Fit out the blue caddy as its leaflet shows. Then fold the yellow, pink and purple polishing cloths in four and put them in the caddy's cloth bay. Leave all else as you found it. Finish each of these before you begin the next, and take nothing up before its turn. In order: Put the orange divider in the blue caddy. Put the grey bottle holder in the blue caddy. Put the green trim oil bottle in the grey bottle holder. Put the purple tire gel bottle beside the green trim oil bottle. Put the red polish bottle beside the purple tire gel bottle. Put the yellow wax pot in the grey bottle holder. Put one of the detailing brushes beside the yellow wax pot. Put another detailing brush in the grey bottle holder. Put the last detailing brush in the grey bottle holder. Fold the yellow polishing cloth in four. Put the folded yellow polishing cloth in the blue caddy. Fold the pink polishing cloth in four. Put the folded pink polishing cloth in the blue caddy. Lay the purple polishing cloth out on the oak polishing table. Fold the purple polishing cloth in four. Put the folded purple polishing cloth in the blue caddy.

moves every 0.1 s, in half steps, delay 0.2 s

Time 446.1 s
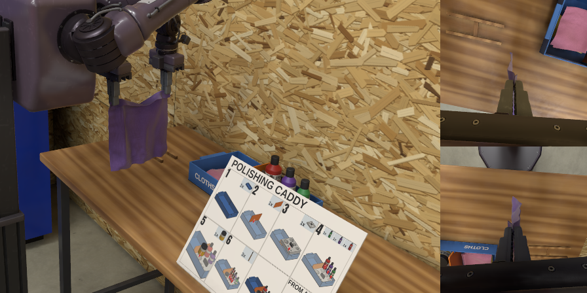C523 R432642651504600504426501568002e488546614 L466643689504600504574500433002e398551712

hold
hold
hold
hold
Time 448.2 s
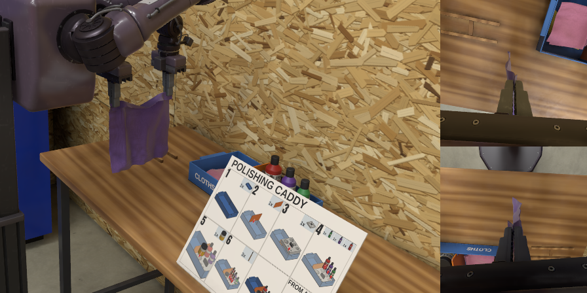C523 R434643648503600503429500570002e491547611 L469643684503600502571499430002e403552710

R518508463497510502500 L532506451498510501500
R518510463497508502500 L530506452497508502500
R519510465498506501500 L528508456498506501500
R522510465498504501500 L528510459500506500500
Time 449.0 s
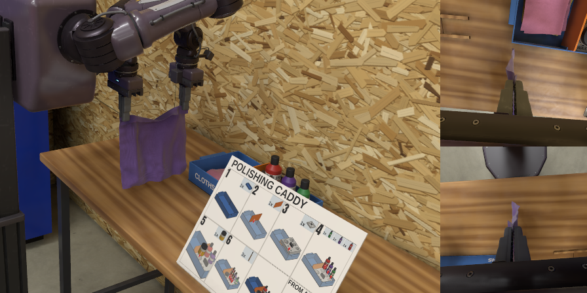C523 R444648632500600500436500577002e502551597 L484648665500600501564500423002e419556695

R512514482499500498500 L512514482499500498500
R505514489498500497500 L505516489
R498516497 L497516499498500497500
R493518505496500498500 L493516505
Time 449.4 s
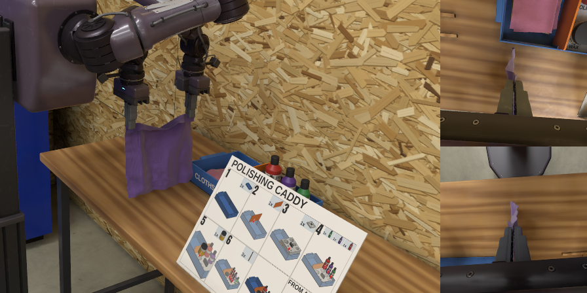C523 R448651628501600499436501577002e503553593 L487651661500600499564499423002e423559692

R488518511496500498500 L488516511496500498500
R486518515498500497500 L483516514496500498500
R483516517498502497500 L483516517498500497500
R481514518 L483514517498502497500e485502520
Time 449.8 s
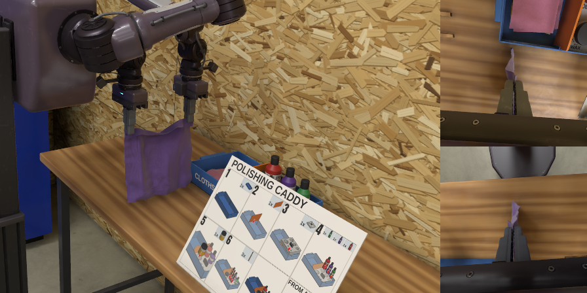C523 R446656630502600497436504576002e502555600 L486655663502600497564496424002e421561696

R479512519499500498500 L481512518496502498500
R479512519498500497500 L480512521
R479510522 L477512523499500498500
R479510522499500498500 L477510523
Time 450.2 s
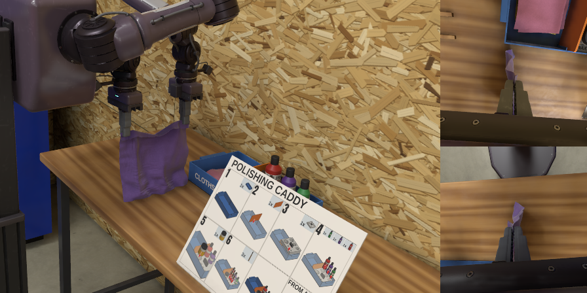C523 R442659634504600495436507577002e498557608 L482659667504600495564494423002e417562701

R479512522 L479512522499500498500
R479512522 L479512522
R479512522500500500500 L479510522499500498500
R478512520 L479510519
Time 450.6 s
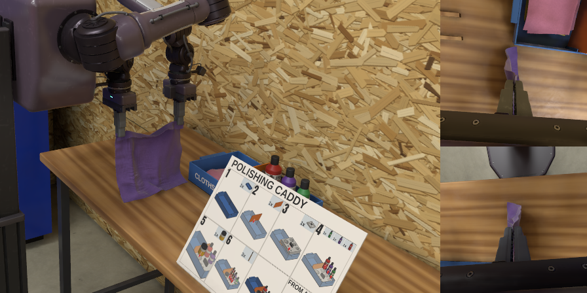C523 R439661639505600494436508577002e494559614 L478661672505600494564492423002e414563705

R478512520 L479512519
R480512521 L479514522
R480512521 L479514522501500502500
R480514521e480506521 L479512522
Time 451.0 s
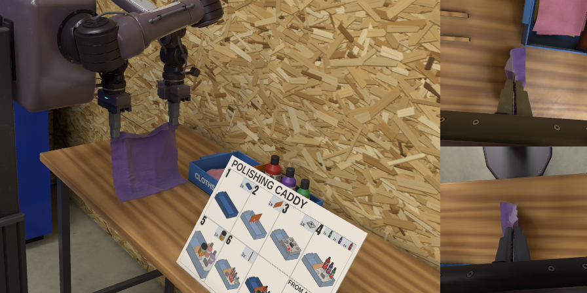C523 R434664644505600494436508577002e490562620 L474664677506600494564492423002e409564709

R480514521 L479512519
R479514519503500501500 L479514519501500502500
R481516518 L481516518
R481518518501500502500 L482516520503500501500
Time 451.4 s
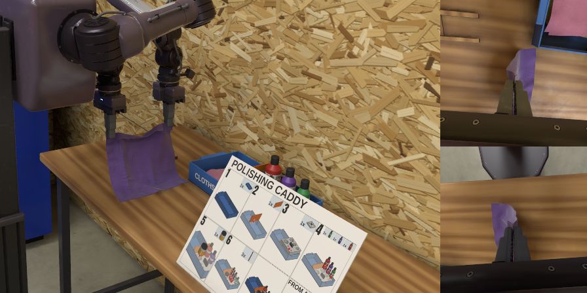C523 R429668650505600495436507577002e484564626 L469668683504600494564493423002e405565713

R481518518502500503500 L482518520
R483518517 L483520517501500502500
R483518517503500501500 L483520517501500502500
R484518519503500501500 L483518517503500501500
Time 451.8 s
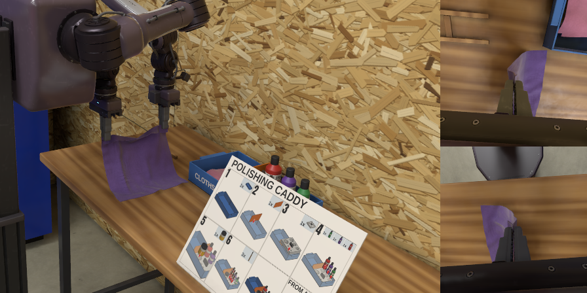C523 R425672654503600496436505577002e481568629 L465672688503600496564494423002e402567715

R484520516 L481518515503500501500e498502501
R483520514502500503500 L484518516502500503500e502502499
R485518513 L487518514
R489518512504500502500 L488520511503500501500
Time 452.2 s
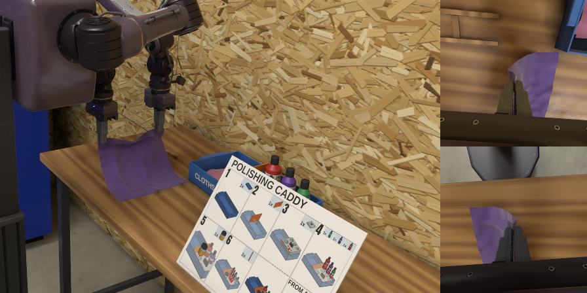C523 R422677659502600497436504576002e477571632 L461677692502600497564496423002e401568716

R489520512 L486518512503500501500
R488520511 L488518511504500502500
R488516508503502501500 L490516510
R492512506504500502500e498516501 L492512506
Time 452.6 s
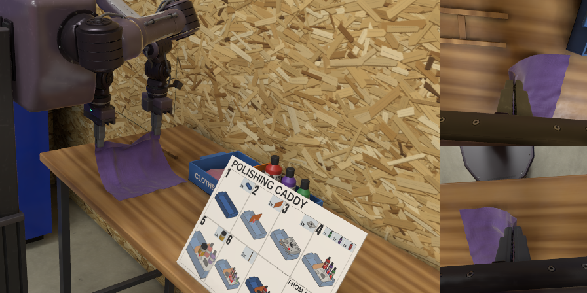C523 R420681662501600499436502576002e476574634 L459681695501600499564498423002e400569717

R495508503e508522497 L493508505501500502500
R497506502e506524498 L496506501
hold
L499500498
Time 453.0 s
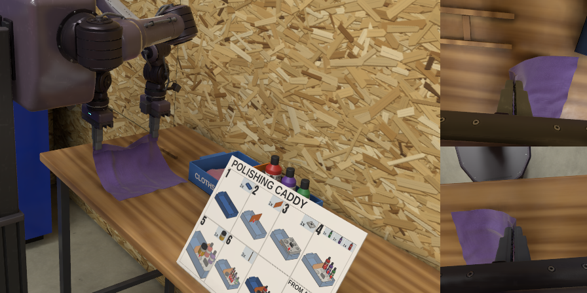C523 R418684664500600500436500576002e475579634 L457684697500600500564500424002e400571717

hold
hold
hold
hold
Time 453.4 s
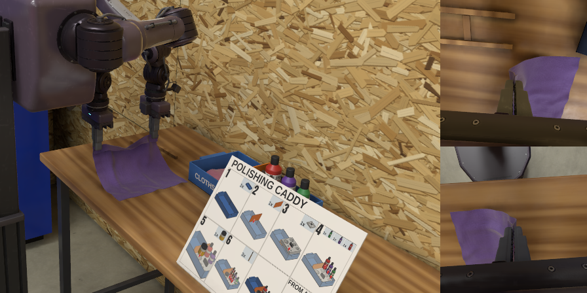C523 R418684664500600500436500576002e475579634 L457684697500600500564500423002e400571717

L501498494
R501500494
hold
hold
hold
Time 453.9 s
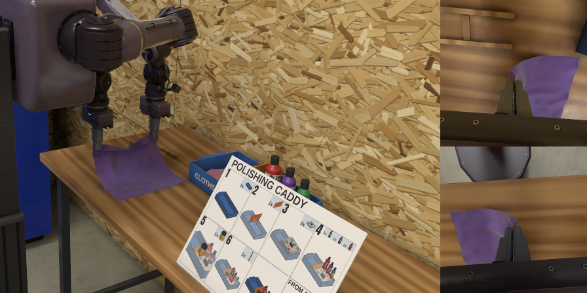C523 R418684664500600500436500576002e475579634 L457684697500600500564500423002e400571717

R502500496 L502500496
R504504495 L505502494
R507506493 L509506492
R512508489500502500500 L510508490
R515510487 L514510488
R517512483 L519512485
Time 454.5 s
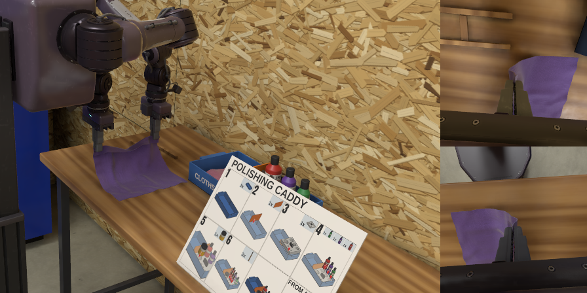C523 R419685663500600500436500577002e476580633 L459685696500600500564500423002e402572716

R518512480 L519512482
R518512480 L518510480
R518512477 L520510479502502499500
R518510477 L520510476
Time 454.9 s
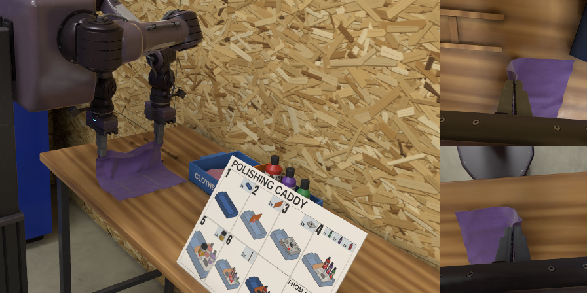C523 R423688660500600500436500577002e479581632 L462688693500600500564500423002e406575714

R518512477498500501500 L518512477500500500500
R518514477497500499500 L518514477
R517514479 L520514479499500498500
R517516479499500498500 L518514480498500497500
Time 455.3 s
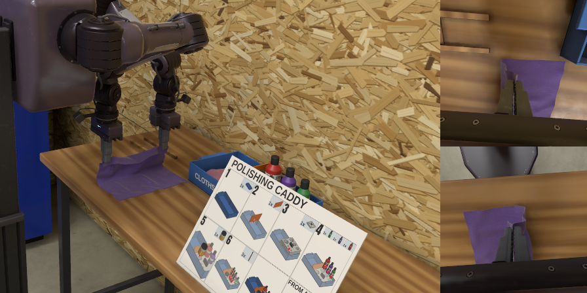C523 R427691656500600500436500577002e483582629 L467691689500600500564500423002e410577710

R517518479498500497500 L515516480498500497500
R515518480 L516518481498500497500
R514518481499500498500 L515518483
R512518482499500498500 L512518482499500498500
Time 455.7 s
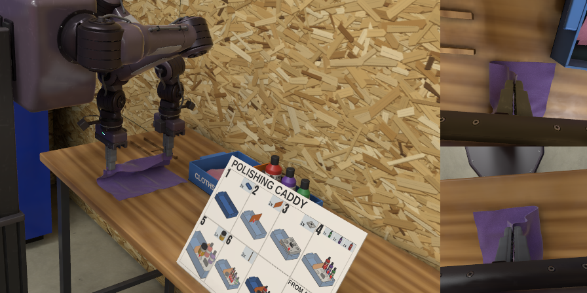C523 R431695651501600498436503577002e485584627 L472695684502600498564498423002e414582707

R512520482 L513518484499500498500
R511520485499500498500 L511520485
R510518486 L511518488499500498500
R510518486 L508518487
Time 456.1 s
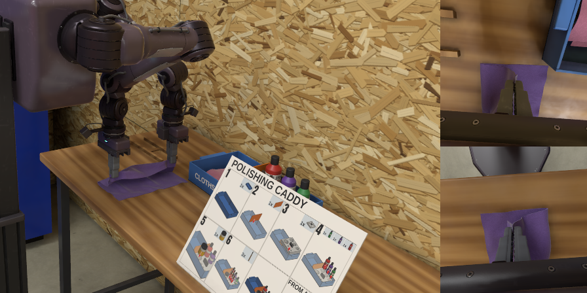C523 R434700647502600497436504577002e487586625 L475700681503600497564496423002e417586703

R506518488 L506516488
R506516488499502498500 L508516490
R508514490 L508514490
R506514491e500500500 L506512491
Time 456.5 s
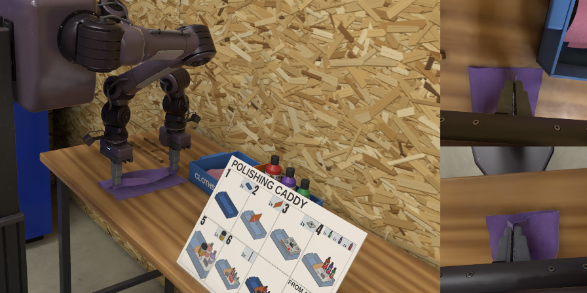C523 R436704645503600496436505577002e487589624 L477704679503600497564495423002e419590701

R503512493e500500500 L504510492
R501508494 L503510493
R501506494 L501508497
R501504497 L501504497
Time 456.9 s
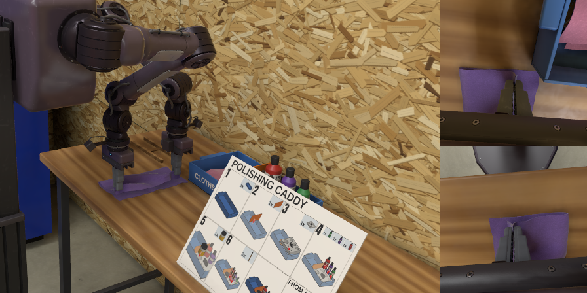C523 R438707643503600496436505577002e487590624 L479707677503600497564495423002e420592698

R499502498
R499500498
L497498499
hold
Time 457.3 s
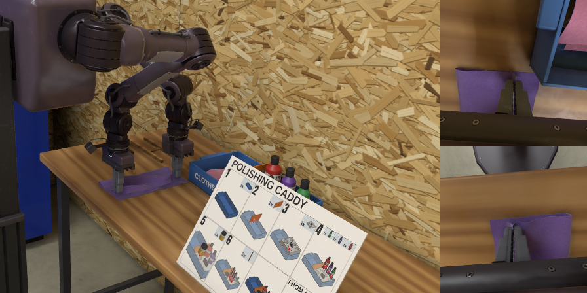C523 R438708643503600496436505577002e487590624 L479708677503600497564495423002e421592698

hold
hold
L497498499
L496498501
R497498499
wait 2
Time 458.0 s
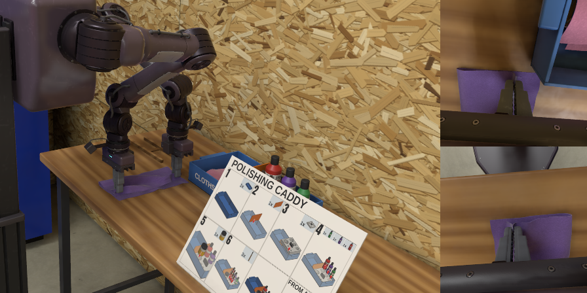C523 R438708643503600496436505577002e487590624 L479708677503600497564495423002e420592698

hold
R499500498500500500511 L499498498500500500511
hold
hold
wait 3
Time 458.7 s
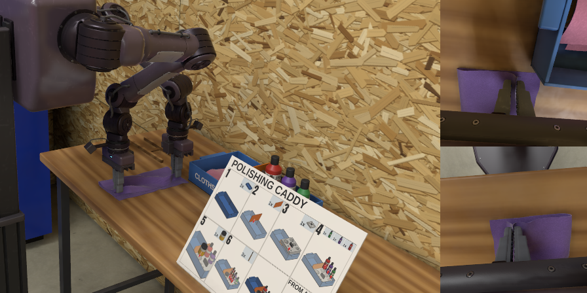C523 R438708643503600496436505577012e487590624 L479708677503600497564495423013e421592698

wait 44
R499498498500500500513 L497500499500500500513
hold
hold
L499498498
hold
hold
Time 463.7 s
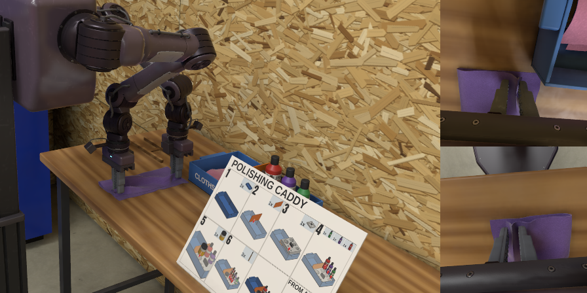C523 R438708643503600496436505577026e487590624 L479708677503600497564495423026e421592698

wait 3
R498498501 L497496499
R498494501500498500500 L497492499
R499490498 L499488498499500498500
R499486498 L499484498
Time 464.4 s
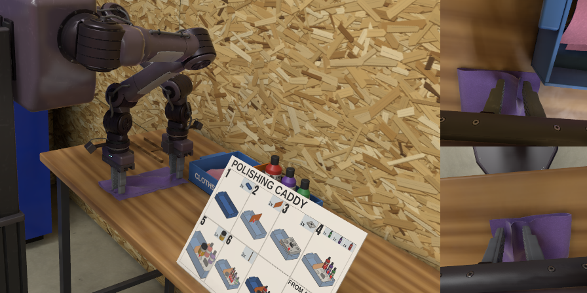C523 R438707643503600496436505577026e487590624 L479707677503600497564495423026e420592698

R499482498 L497480499500500500500
R500478500501500502500 L497476499
R500474500501502502500 L496474501499498503500
R502474499501506502503 L492474503499492503503
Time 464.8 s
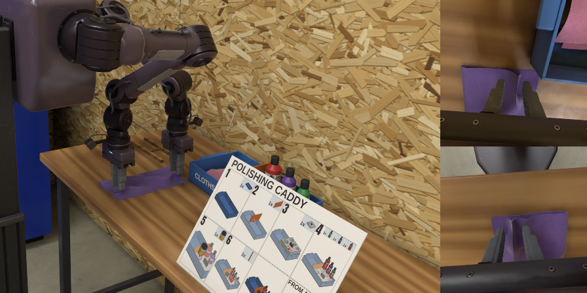C523 R438703643503600496436505577026e489587623 L479703677503600496564495423026e420589700

R505476497501512502500 L488476504499488503500
R505480497501512502500 L488480504499488503500e495484506
hold
R499498498
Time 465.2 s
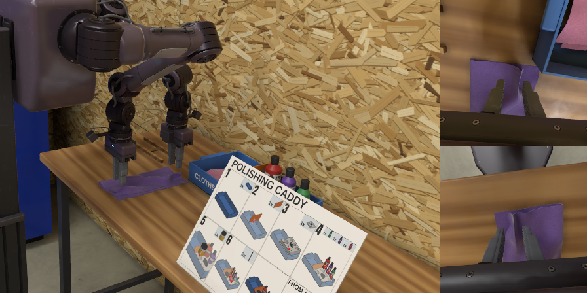C523 R439699643501600497441503580026e491585621 L477699678502600496569496428026e418587702

hold
hold
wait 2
R497502499 L499500498
R496506498502498499500 L502506496500502500500
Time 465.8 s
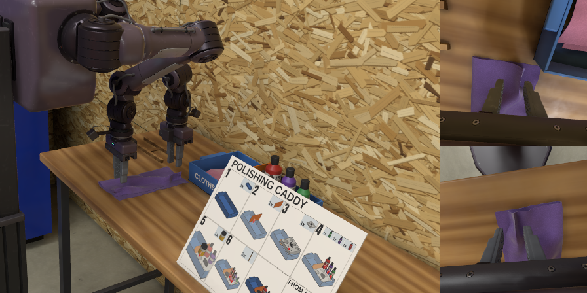C523 R439698643501600497441503581029e492584621 L477698678501600496570496429029e418586702

R495508496503496501500 L502508496503504501500
R493508497 L502508496503504501500
R493508497502498499500 L502508496503504501500
R493508497502496499500 L502510496503504501500
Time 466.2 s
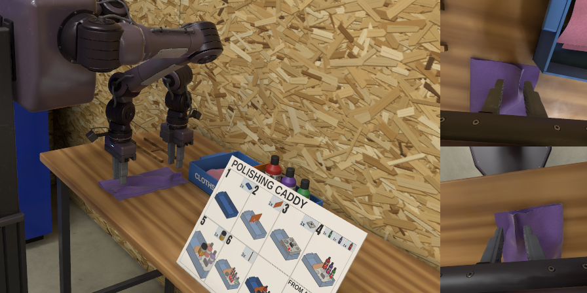C523 R439700643501600498440502580029e492585621 L477700678501600497569497427029e420587700

R494508499501496502500 L502508496503504501500
R496510498501496502500 L502508496502504499500
R496510498 L502508499502504499500
R493510497503498501500 L502508499503504501500
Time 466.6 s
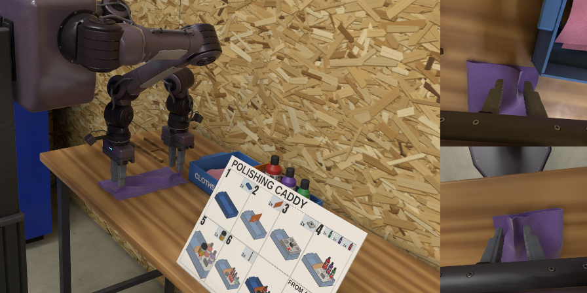C523 R437702643500600499438501578029e491587621 L478702677500600498566499425029e421588698

R493510497503496501500 L501508497
R494508499 L499510498
R496508501 L497510499500502500500
R496510501 L496508501
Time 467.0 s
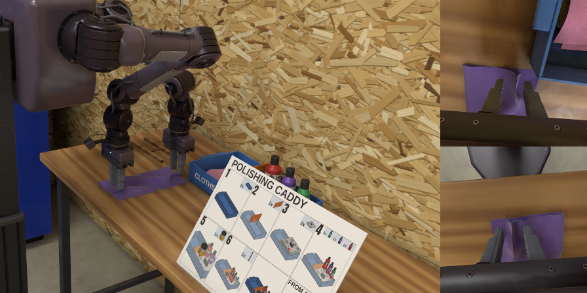C523 R437704642500600500436500577029e490589622 L479704677500600500565500424029e422590696

R497510502 L495508503
R497508502 L495508503
R496508501 L495508503
R494508502 L493508505
